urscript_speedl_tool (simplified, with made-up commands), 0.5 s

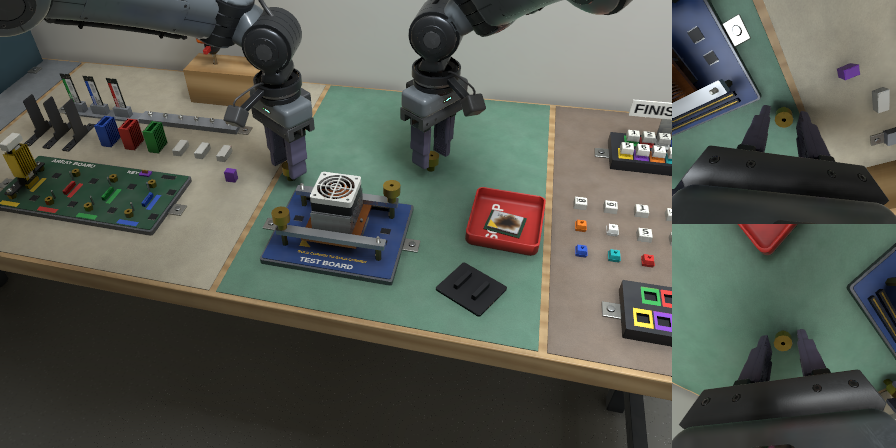R 119 574 791, 0 100 0, -77 0 -64, 38. L -110 574 783, 0 100 0, -65 0 76, 38. Base. Camera 608, -4 67 74, 100 6 0

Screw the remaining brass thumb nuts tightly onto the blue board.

right: speedl(in_tool([0.000, 0.001, 0.017, -0.01, 0.00, 0.01]), a=5)
right: rq_move(152)
left: speedl(in_tool([-0.001, 0.001, 0.016, 0.00, 0.00, 0.00]), a=5)
left: rq_move(151)
set_base([0.000, 0.000, 0.000])
